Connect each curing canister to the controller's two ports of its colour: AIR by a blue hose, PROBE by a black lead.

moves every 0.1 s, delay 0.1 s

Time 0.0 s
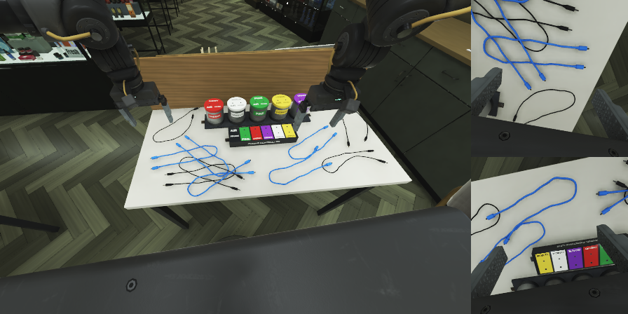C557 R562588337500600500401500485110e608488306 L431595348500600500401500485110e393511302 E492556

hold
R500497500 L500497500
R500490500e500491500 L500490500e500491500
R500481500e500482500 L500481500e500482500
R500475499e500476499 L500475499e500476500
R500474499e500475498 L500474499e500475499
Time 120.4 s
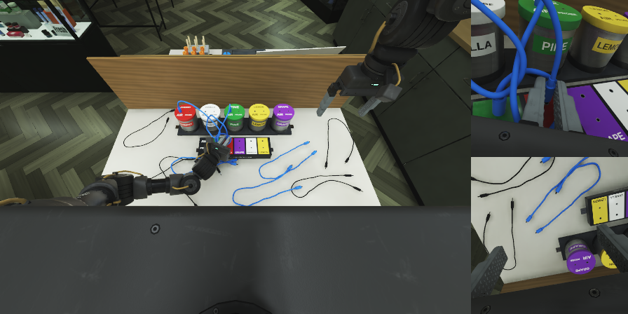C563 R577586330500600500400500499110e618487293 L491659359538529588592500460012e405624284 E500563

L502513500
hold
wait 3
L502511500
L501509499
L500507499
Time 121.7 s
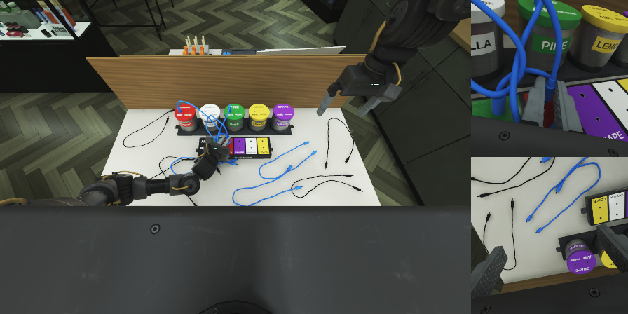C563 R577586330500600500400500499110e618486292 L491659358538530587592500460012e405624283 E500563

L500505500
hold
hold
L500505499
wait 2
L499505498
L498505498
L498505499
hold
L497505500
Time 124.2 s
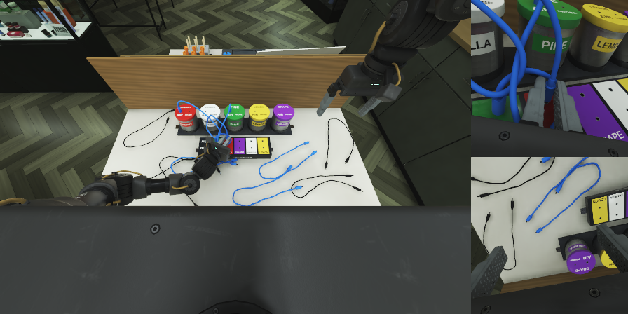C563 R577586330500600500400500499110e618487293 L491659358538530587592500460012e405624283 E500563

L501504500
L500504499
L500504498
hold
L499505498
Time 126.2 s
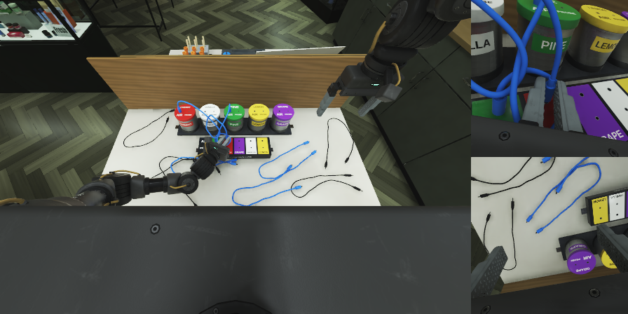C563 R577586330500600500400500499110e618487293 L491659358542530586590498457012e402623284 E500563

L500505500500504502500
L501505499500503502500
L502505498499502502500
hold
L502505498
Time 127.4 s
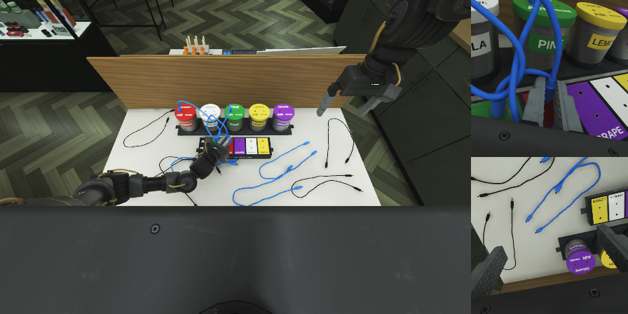C563 R577586330500600500400500499110e618487292 L492659358543530585589500454012e402622284 E500563

L501504497499500501500
hold
L500505498
L500505498498500500500
hold
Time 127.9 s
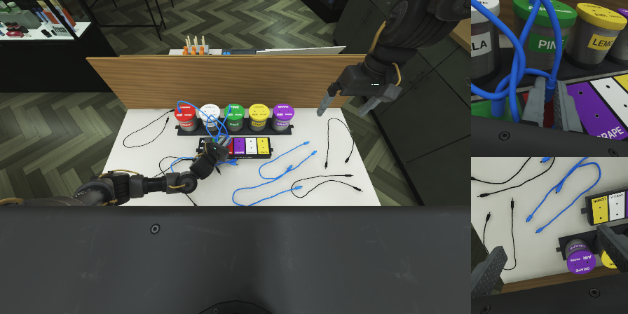C563 R577586330500600500400500499110e618487292 L491659358543530585589500455012e402623284 E500563

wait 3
L501505498
L502505497
L503505496
L504505495
L504505494
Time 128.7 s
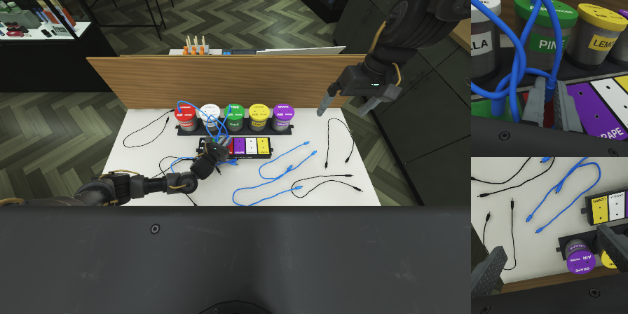C563 R577586330500600500400500499110e618487292 L492659358542530586590500456012e403623283 E500563

hold
L504505493
L505505491
L504505490498502501500
L503505491
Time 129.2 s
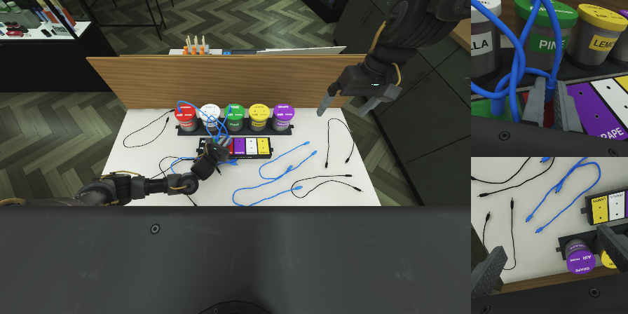C563 R577586330500600500400500499110e618486292 L492659357541529586590500457012e404624282 E500563

L502505493
L501506495498501501500
L501506496
L501507497498500502500
L500508498
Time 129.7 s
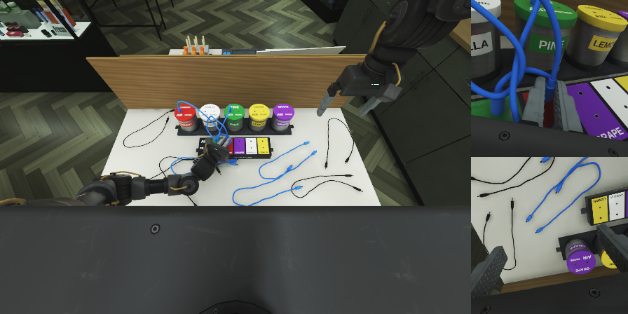C563 R577586330500600500400500499110e618487292 L492659358541528587590501457012e404624283 E500563

hold
hold
L500507498
L500506498
L500505498
hold
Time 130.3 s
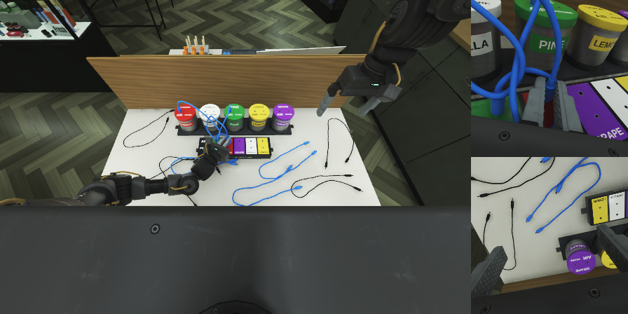C563 R577586330500600500400500499110e618487292 L492659357541529587590501457012e404624283 E500563

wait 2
L500504497
L500503496
L499501495
L498501493
L498503492
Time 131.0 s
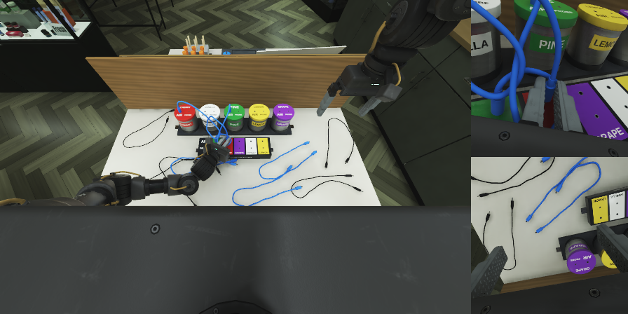C563 R577586330500600500400500499110e618486291 L491659357541529586590501457012e403624282 E500563

L498504492
L498505493
L499506495
L500506497
L501506498498502502500
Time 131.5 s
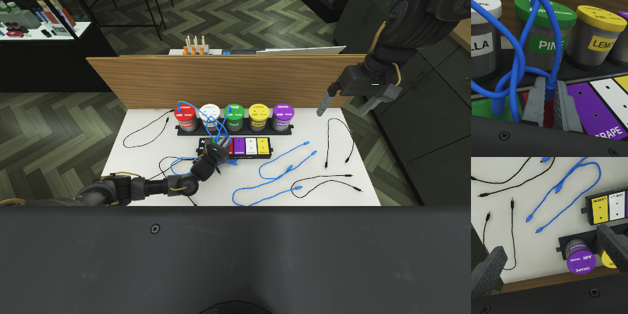C563 R577586330500600500400500499110e618487292 L491659357541528587590501457012e403624282 E500563

L501506499
L501506500498502501500
hold
L501505500
L500505500
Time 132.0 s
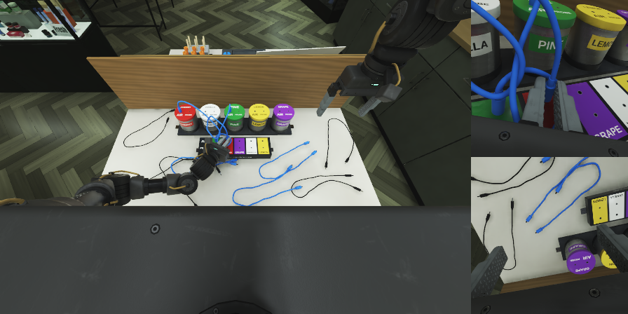C563 R577586330500600500400500499110e618487292 L491659357542529586590501455012e403623283 E500563

hold
L499504500
L499504500499501501500
L498504501
L497504501
L496505501
L496505502499500502500
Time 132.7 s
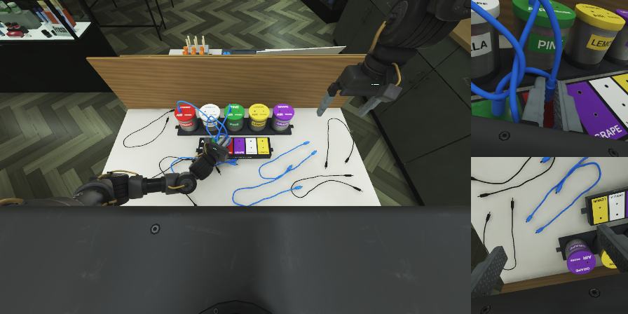C563 R577586330500600500400500499110e618487292 L491659357544529585589500454012e401623283 E500563

L495505503
L495505503
L495505503
L494505504
L494505505
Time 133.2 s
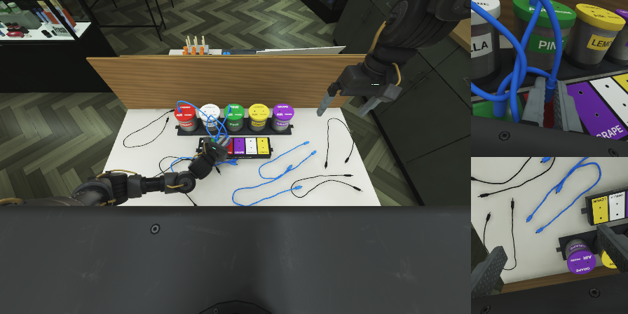C563 R577586330500600500400500499110e618487293 L491659358544529585589500454012e400622284 E500563

L495505506
L496505506
L496505506
L497505506
L497505505
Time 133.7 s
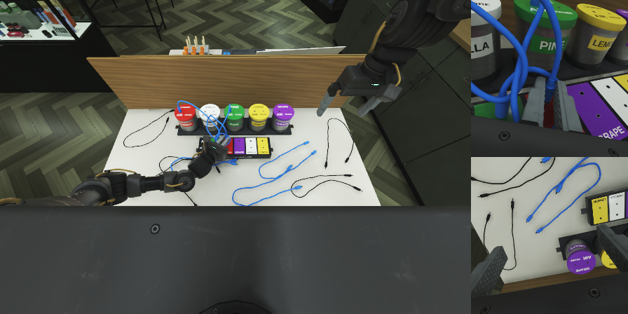C563 R577586330500600500400500499110e618487293 L490659359544530585589500454012e400622284 E500563

L498505503
L498505501
L499505500
L499504499
L499505498
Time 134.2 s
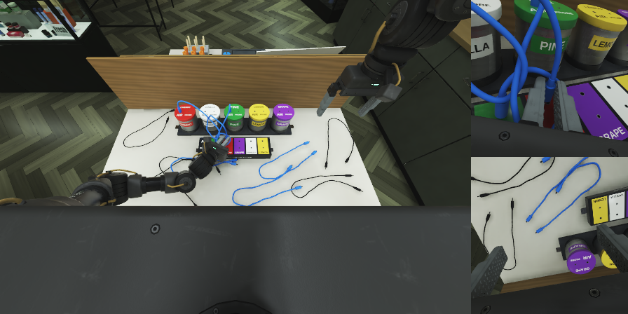C563 R577586330500600500400500499110e618487292 L491659358543529585589501454012e401622284 E500563

hold
L499504498
L500505498
L500505499
L500505500
L501505501
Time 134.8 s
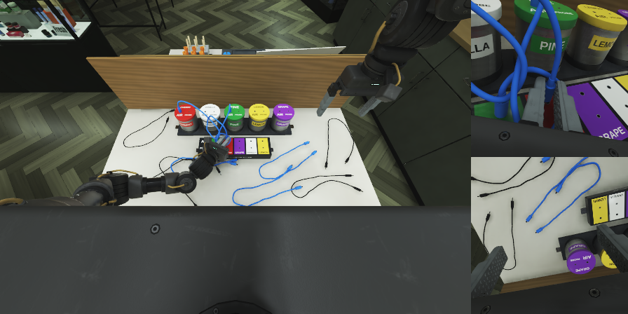C563 R577586330500600500400500499110e618487292 L491659358543529585589501455012e402622283 E500563

L502505501
L503505501
L504505502
L505505502
L505505502
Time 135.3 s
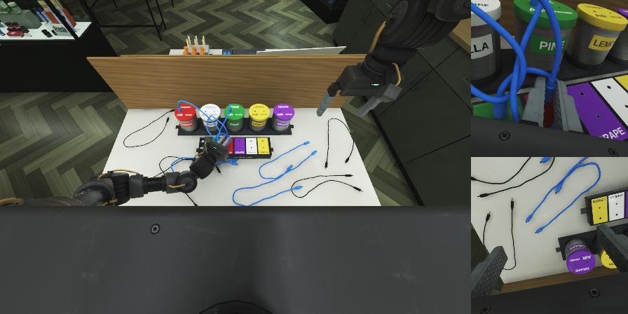C563 R577586330500600500400500499110e618487293 L492659358543530585589501455012e403623284 E500563

hold
L501504500
L500504500
hold
hold
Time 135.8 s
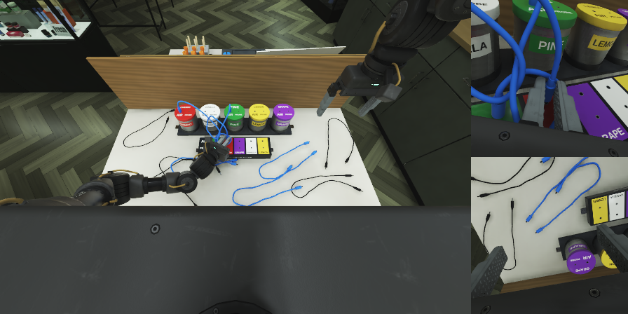C563 R577586330500600500400500499110e618487292 L491659358543530585589501455012e402623284 E500563

L500504499
hold
hold
L500505499498501501500
L500506499
L500507499497501501500
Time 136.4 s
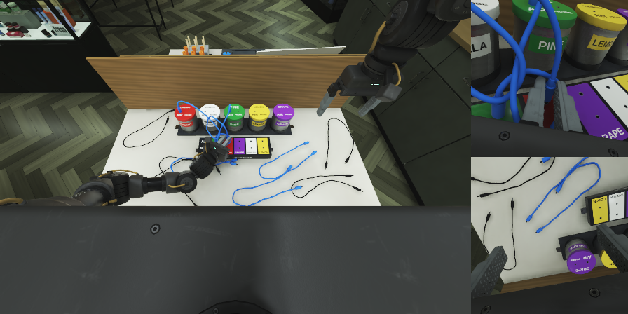C563 R577586330500600500400500499110e618487292 L491659358544530585589500454012e402622284 E500563

hold
L500508498496501501500
L500509498
L500509498
L500510498497501502500
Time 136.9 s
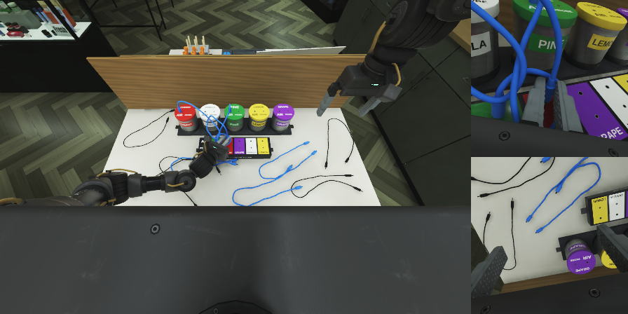C563 R577586330500600500400500499110e618487293 L492659358544531584589499454012e401622284 E500563

L500509498
hold
L499508499497500501500
hold
hold
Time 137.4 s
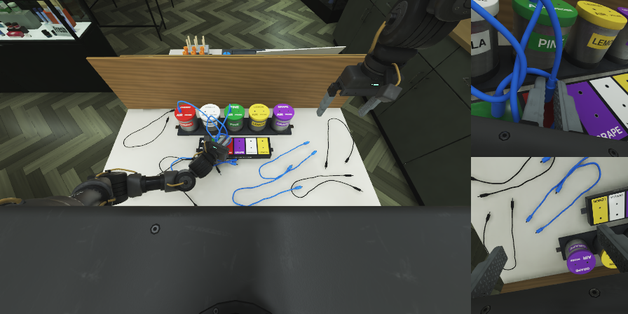C563 R577586330500600500400500499110e618487293 L491659358545532584589497454012e401622284 E500563

L500502500499500501500
L500503499498501502500
L500502499
L500500498
hold
hold
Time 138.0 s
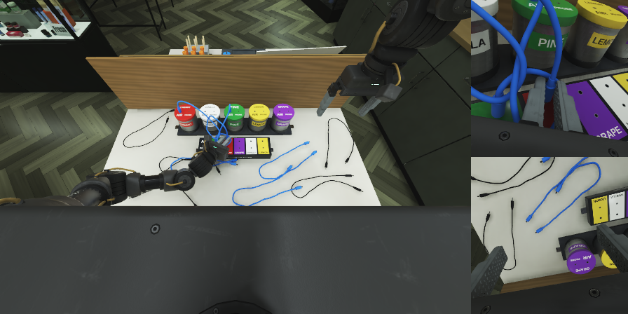C563 R577586330500600500400500499110e618486292 L491659358545533583588498453012e400621284 E500563

hold
L500497498
L500495498
L500495498501501501500
L500497498503501501500
L501502499
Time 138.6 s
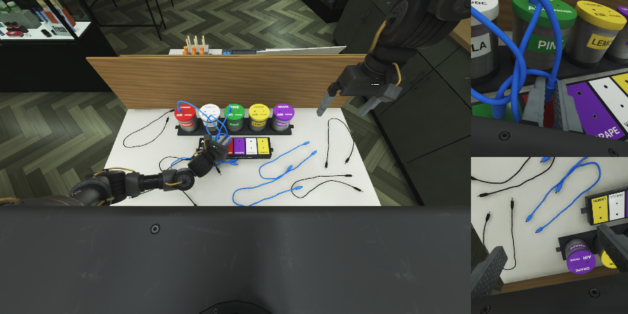C563 R577586330500600500400500499110e618486292 L491658357545533583588499453012e400621284 E500563

L501505500
L501506500
L501506500
L501505500500500500500
hold
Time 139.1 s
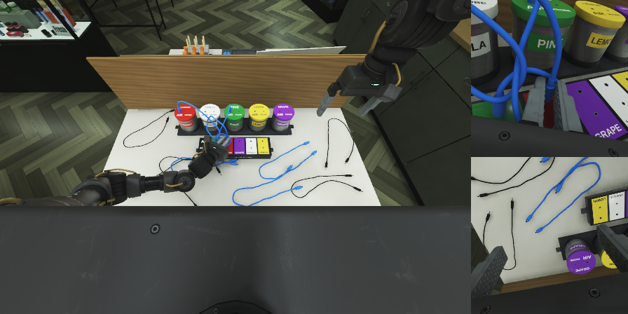C563 R577586330500600500400500499110e618487292 L491659358545531584588500453012e401622284 E500563

hold
hold
L501507500
L500509499
L500510499
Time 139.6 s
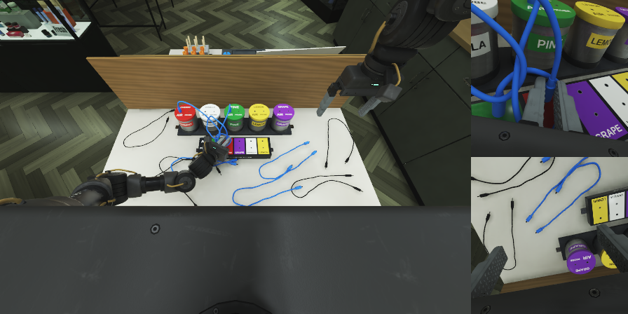C563 R577586330500600500400500499110e618487293 L492659358545530584588500453012e401622284 E500563

L500511499
hold
L500511499
hold
hold
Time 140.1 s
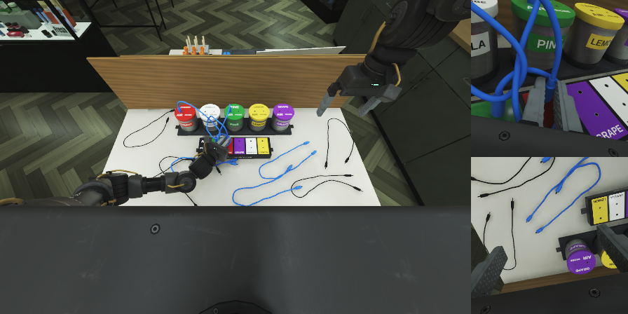C563 R577586330500600500400500499110e618487293 L492659358545529584588500453012e401622284 E500563

hold
L500511499
L500512498496501503500
L500514498
L499516498
L499517498496500503500
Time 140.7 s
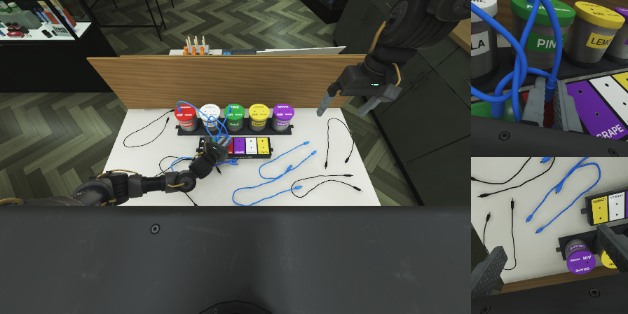C563 R577586330500600500400500499110e618487293 L492660358545529584588500453012e402622284 E500563

L499519498495500503500
L499520498
L499522498
L499523498
L500502503500500500500
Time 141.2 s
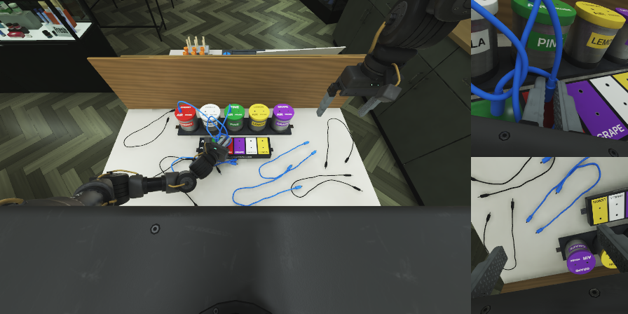C563 R577586330500600501400500499110e618487294 L492660359545529584588499453012e402623285 E500563

hold
hold
hold
hold
hold
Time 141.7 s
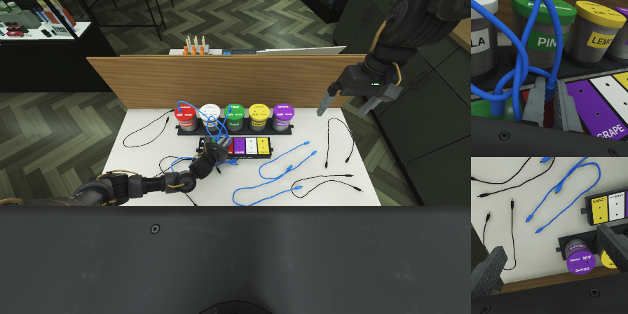C563 R577586330500600500400500499110e618486293 L492660358545530584588499453012e402623284 E500563

hold
L500499502
L500498502
hold
hold
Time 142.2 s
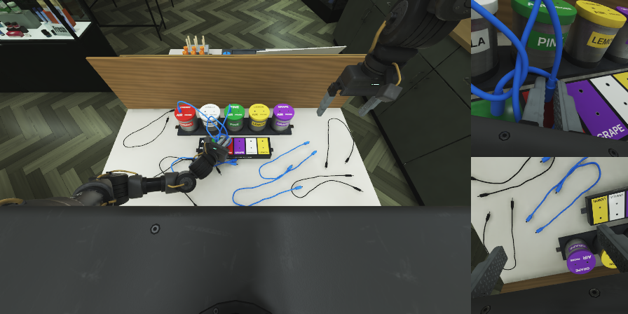C563 R577586330500600500400500499110e618486292 L492660358545530584588499453012e402623283 E500563

hold
L500500503500500500500
L500503502
L500506502499500501500
L500508502
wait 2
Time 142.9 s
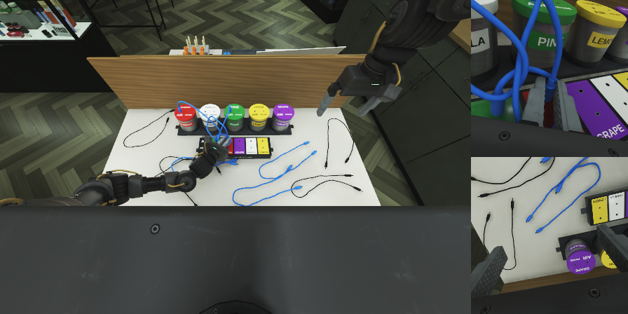C563 R577586330500600500400500499110e618487293 L492660358545530584588499453012e402623284 E500563

hold
L500510502498500502500
L500512502
L500516502
L500519502497500502500
L499521502496500503500
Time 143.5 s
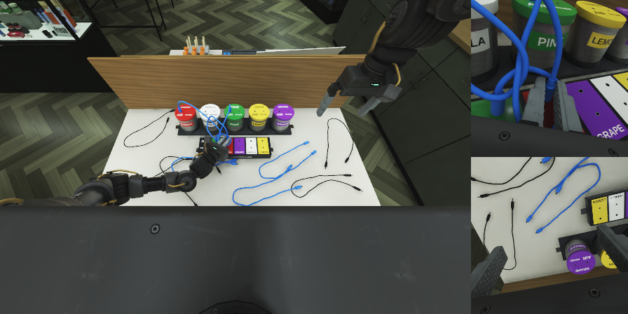C563 R577586330500600501400500499110e618487294 L492660359545530584588499453012e402623285 E500563

L499522502
L499523502
hold
hold
L499523501
L498523500497500503500
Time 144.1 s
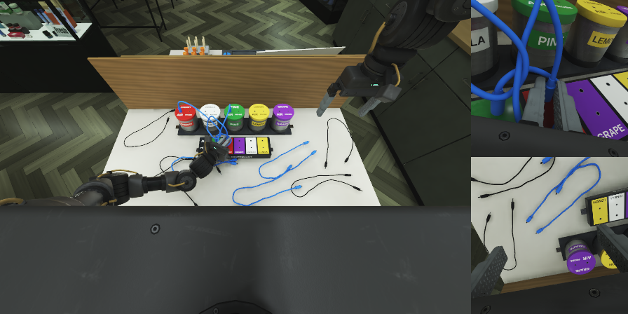C563 R577586330500600501400500499110e618487294 L492661359545531584588499453012e402623285 E500563

hold
L498522500497500503500
hold
hold
L498518500
L499514501499500501500
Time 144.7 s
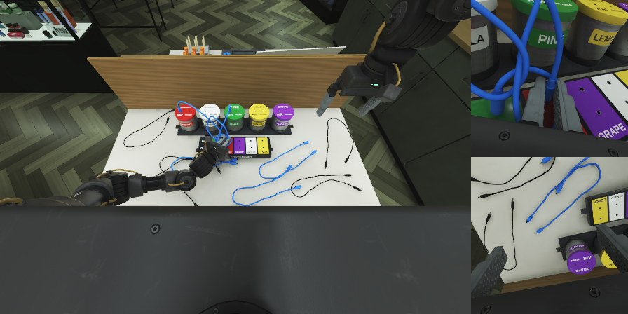C563 R577586330500600501400500499110e618487294 L492661359545532584588499453012e402622285 E500563

L499509501
L499504502500500500500
L500500502
L500497502501500500500
hold
